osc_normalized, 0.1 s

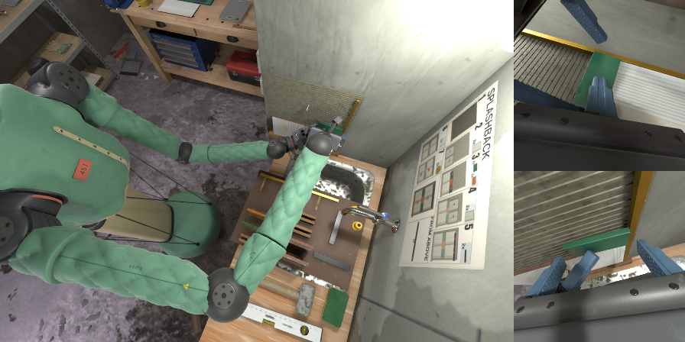R 991 75 237, 41 62 -67, 83 -56 0, 108. L 980 93 209, 97 11 22, 22 3 -97, 0. Base. Camera 735 -379 1053, -5 38 -93, 99 -12 -10

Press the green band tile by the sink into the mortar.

[-0.037, -0.058, 0.072, 0.000, 0.000, 0.000, -0.96, 0.009, 0.004, 0.002, 0.000, 0.000, 0.000, 1.00, 0.000, 0.000, 0.000]
